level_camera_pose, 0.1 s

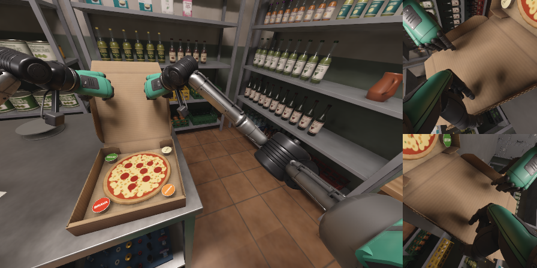R -144 198 521, -2 52 86, -98 16 -12, 28, tips 16 18 125, 15 78 125, 7 44 74, -10 40 66, -21 39 60. L -342 194 462, -50 55 67, -84 -10 -54, 28, tips 15 -6 124, 16 -54 126, 7 -43 74, -10 -40 66, -22 -39 59. Base. Head -20 25. Camera 1256, 4 58 82, 100 -6 0
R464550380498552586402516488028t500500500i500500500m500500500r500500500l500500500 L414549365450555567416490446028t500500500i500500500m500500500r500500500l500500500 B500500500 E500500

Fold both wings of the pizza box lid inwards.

R464549380498552585402516488014t499504499r500501499 L415548366451555567416490447004t501477498i503516491m500500498r500500498l501500498
